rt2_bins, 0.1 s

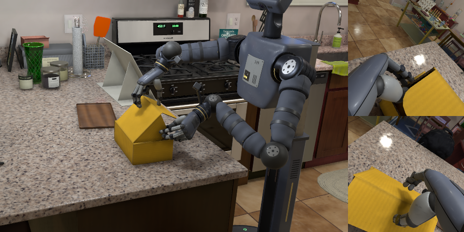R 568 8 188, -1 14 -99, 100 4 0, 64, tips 15 7 125, 24 86 125, 7 86 125, -10 40 66, -22 39 60. L 547 130 115, 81 -38 -45, -36 -92 14, 4, tips 16 -35 125, 25 -53 126, 6 -53 124, -10 -42 58, -22 -41 53. Base. Camera 1084 1506 735, -36 -86 -35, -93 36 6

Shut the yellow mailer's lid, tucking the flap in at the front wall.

0 128 128 128 128 128 128 84 128 128 128 128 128 128 128 128 128 128 128 128 128 128 128 125 128 128 129 128 126 229 128 129 128 128 127 128 128 127 128 128 128 128 128 128 128 128 128 128
